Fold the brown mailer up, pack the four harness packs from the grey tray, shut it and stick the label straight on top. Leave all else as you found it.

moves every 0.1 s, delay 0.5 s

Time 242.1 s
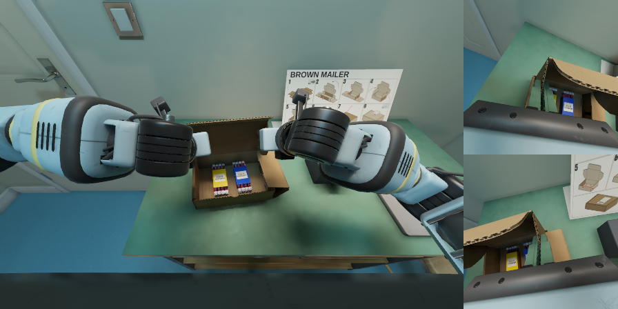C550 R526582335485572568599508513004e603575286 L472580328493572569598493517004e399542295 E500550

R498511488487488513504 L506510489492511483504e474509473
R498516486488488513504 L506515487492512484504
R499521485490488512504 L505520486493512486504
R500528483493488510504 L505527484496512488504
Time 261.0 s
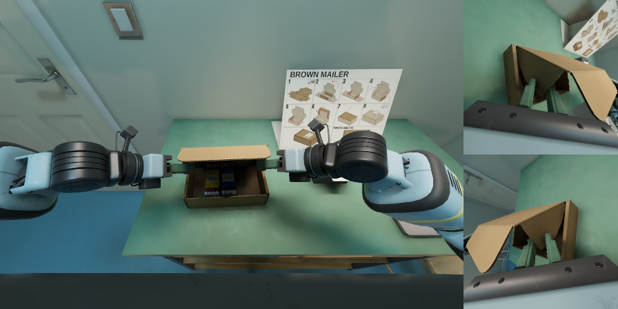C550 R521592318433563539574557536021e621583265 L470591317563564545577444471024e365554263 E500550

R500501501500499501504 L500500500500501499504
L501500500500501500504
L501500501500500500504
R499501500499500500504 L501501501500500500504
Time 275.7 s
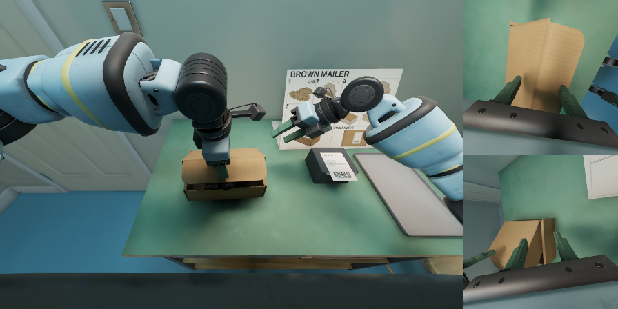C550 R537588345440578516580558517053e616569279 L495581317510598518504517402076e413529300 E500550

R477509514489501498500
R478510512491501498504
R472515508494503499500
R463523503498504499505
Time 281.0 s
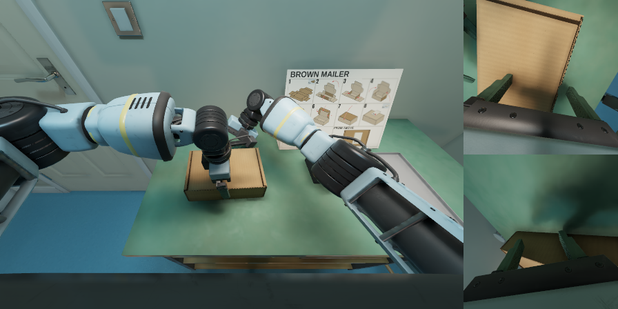C550 R494617354447580473584552488071e558567300 L495606320511599508506507400109e414544301 E500550

hold
L500499499
R500494501501500500500e497497498 L500494500e500503499
R500484501e492490495 L500486501501500500500e500505496
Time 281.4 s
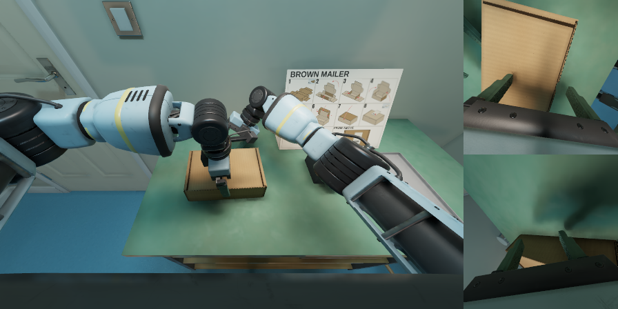C550 R495615358445581479584554487071e559566301 L495603319511599506505506400108e414543301 E500550

R500476501501500500500e488481494 L500478501e501501494
R500472501501500499500e487475493 L500473500501500500500e502496493
R500471500e486472494 L500472500e503492493
R500473503501500500500e484468494 L500476500e503490492
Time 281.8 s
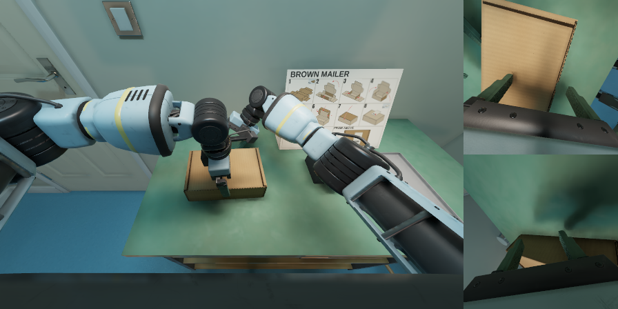C550 R495615358445581479584553488071e559566301 L495603319511599506505505400108e414543301 E500550

R498473505504500501500e480464493 L500482500e503489492
R499466501e486464491 L500481500501500500500e504487490
R501454498504500499500e495463491 L500480500e504486489
R501443501506500499500e499459491 L500482499500500500500e505489487
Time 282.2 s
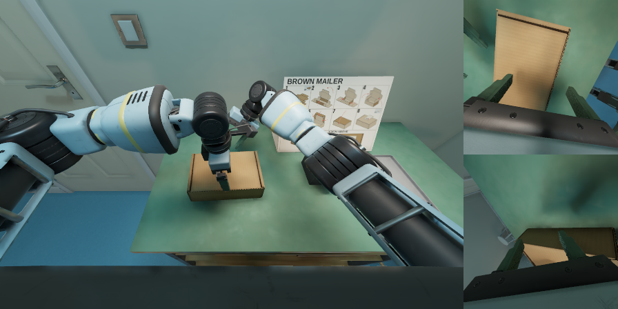C550 R495612363445582481584553489071e555568302 L495601323511599508505507400108e414552303 E500550

R500444503507500500500e496453491 L501488499499500500500e506493486
R500465501505500500500e481436489 L500497499498500500500e507500485
Re482455493 L499504499498500500500e505507491
L499505499
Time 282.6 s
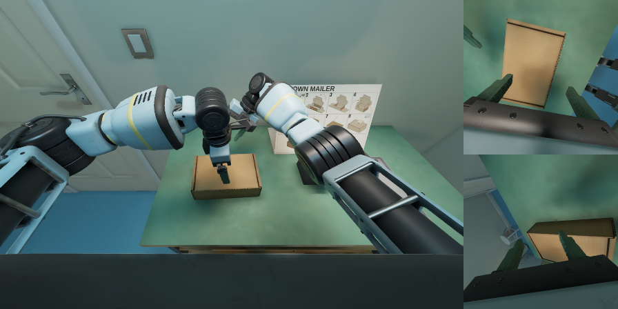C550 R495609370445582484583555491071e548564306 L495602330511599508505508400108e415557306 E500550

hold
hold
hold
R504500499502498498496e512521502 L499500500500500500495
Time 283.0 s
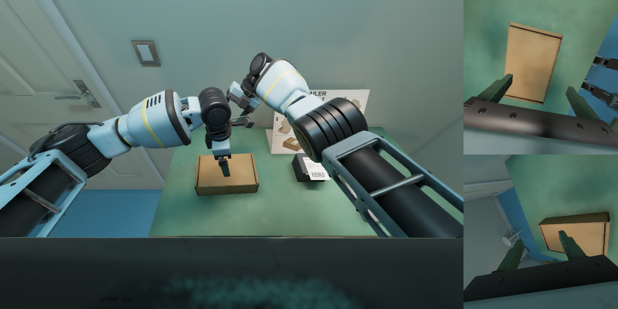C550 R495598380445583491583555496071e545551311 L495607339511599506505506400108e418564309 E500550

R509501497504495496500e523538502 L498500502
R511503494504494496500e523533501 L499501503500500499500
R510501494504494496500e518521500 L499501502
R509500494504493496500e513513500 L498500502
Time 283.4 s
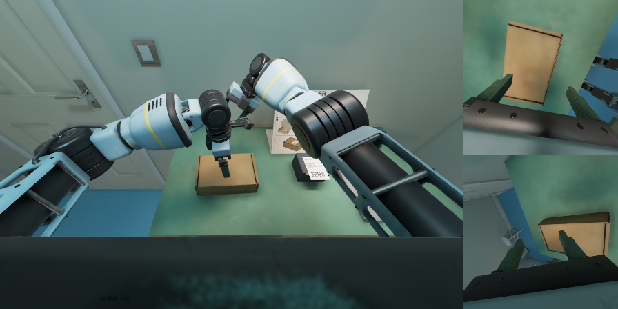C550 R495599380445583491584555496071e543547310 L495608338511599506505505400108e418566308 E500550

R511502492504491495497e511510499 L497501503500500499495
R520504489504485492500 L495502504500500498500
R526505487504480489497 L494504505500500498495
R529506485506479487500 L494505505500500498500
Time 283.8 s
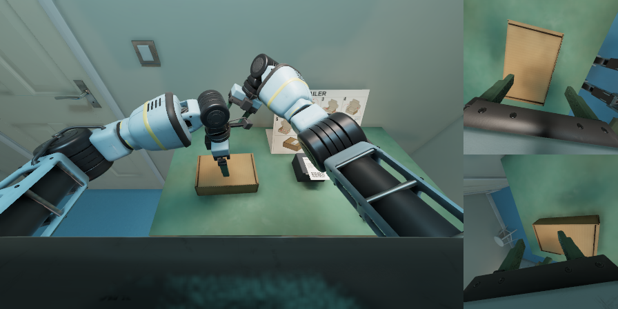C550 R499600378451587492587549506067e552560310 L494609339511599506505505400103e417566307 E500550

R529506485507479488497 L494505505500500498494
R529506485507479488500 L494504505499500498500
R529505485508479488497e529508497 L494504506499500498495
R528505485508479488500e535502497 L494504506500500497500
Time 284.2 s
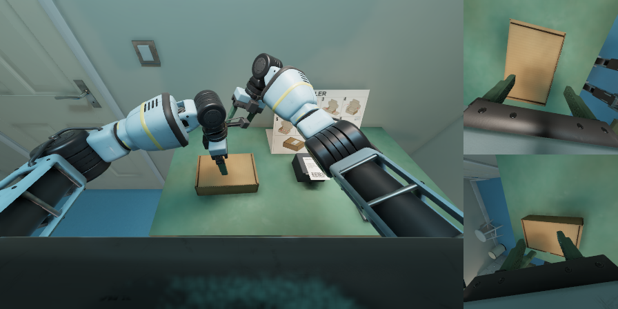C550 R508602373464593488588538527061e557564310 L493610341514599506505505400093e415567307 E500550

R529506485508480488497e537496497 L494504505500500497495
R529506485508480488500e538492496 L494505505500500498500
R529505485508479488496e537487495 L494504506500500498495
R528506485507479488500e536485494 L494505505500500498500
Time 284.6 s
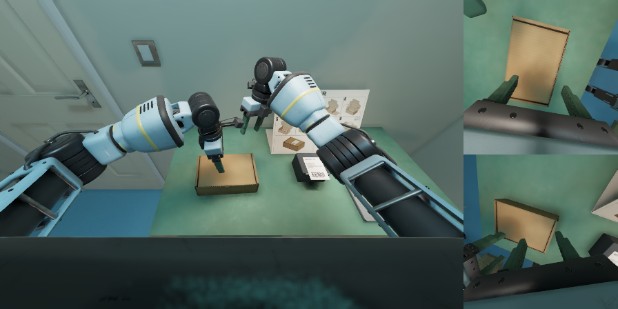C550 R520604366485599492580517558055e568569308 L490612343517598504505504400082e413568306 E500550

R529505485507480488497e534489492 L494504506500500498495
R528506485507480489500e531496489 L494505505500500498500
R529506485508480489497 L494504506500500497495
R531506484509480489500 L494504505
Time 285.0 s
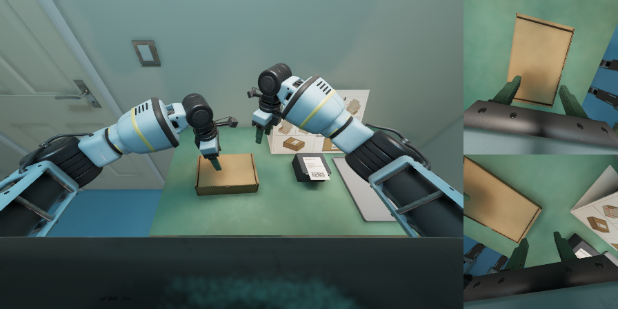C550 R531606361503600501562498579048e581568307 L488614345520598504505503400072e410569305 E500550

R534508482510481490500 L493505505499500498495
R538508479513484494500 L494504505499500498500
R541509475516487498500 L494504506500500498494
R541509473517491502500 L495504506500500498500
